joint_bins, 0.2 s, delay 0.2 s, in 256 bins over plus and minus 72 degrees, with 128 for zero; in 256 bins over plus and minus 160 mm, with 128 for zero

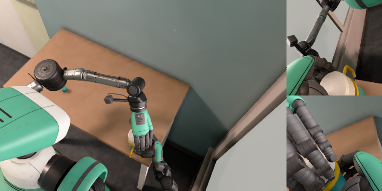R joints -48 45 55 134 131 -49 5, 361 -259 887, 1 93 -36, 100 -1 0, 57, tips 16 10 125, 21 82 126, 4 81 125, -12 79 122, -28 77 109. L joints 116 -14 -83 64 130 -79 -60, 359 -249 953, 0 0 -100, 75 66 0, 88, tips 15 4 125, 21 -98 125, 4 -99 125, -13 -98 122, -28 -97 106. Torso joints 139. Base. Camera 39 -400 1856, 47 20 -86, 48 -88 5

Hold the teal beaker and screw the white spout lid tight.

128 128 127 128 128 128 128 111 128 128 128 128 128 128 128 128 128 128 128 128 128 128 128 145 134 115 147 116 154 181 235 128 128 128 128 128 128 128 128 128 128 128 128 128 128 128 129 128 128 128
